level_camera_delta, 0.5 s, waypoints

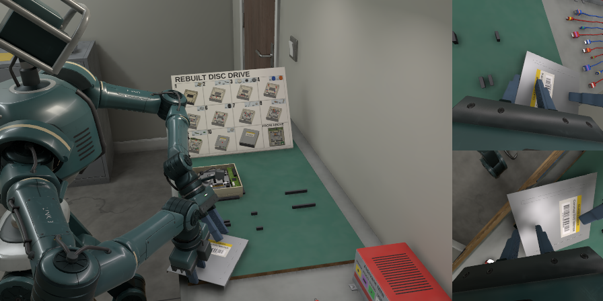R -92 728 770, 8 97 23, 35 -24 90, 33. L -38 725 903, 51 76 -39, -33 -25 -91, 33. Base. Camera 762, -2 47 88, 100 3 0

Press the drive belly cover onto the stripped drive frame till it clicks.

R500499501503500499497 L496501496496503502497 B500500500
